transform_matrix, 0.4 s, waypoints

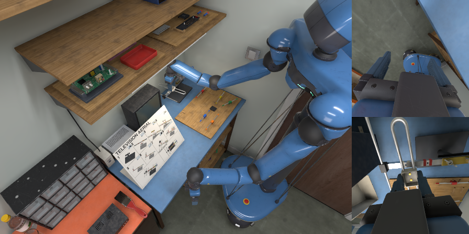R 616 -474 172, 2 -1 -100, -51 -86 0, 35. L 528 260 76, 0 0 -100, 0 -100 0, 94. Base. Camera 591 642 1196, 1 -63 -77, -100 4 -4
right matrix: 0.859 -0.512 0.019 0.616 -0.512 -0.859 -0.013 -0.474 0.023 0.001 -1.000 0.172; gripper: 0.035
left matrix: 1.000 0.000 0.001 0.528 0.000 -1.000 0.001 0.260 0.001 -0.001 -1.000 0.076; gripper: 0.094
base: 0.000 0.000 0.000

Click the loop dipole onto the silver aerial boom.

right matrix: 0.813 -0.583 0.000 0.638 -0.583 -0.813 0.000 -0.476 0.000 0.000 -1.000 0.167; gripper: 0.000
